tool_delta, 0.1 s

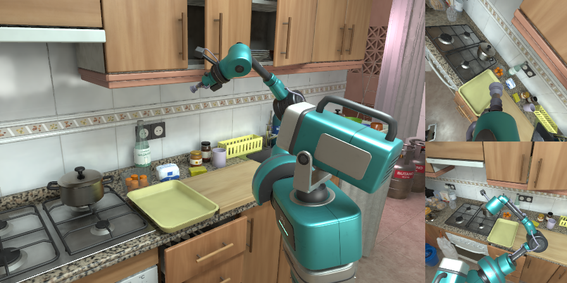R -63 154 1033, -77 51 38, -4 -64 77, 40. Camera 679, 0 30 95, 100 -1 0

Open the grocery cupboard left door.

R491547520482501506500
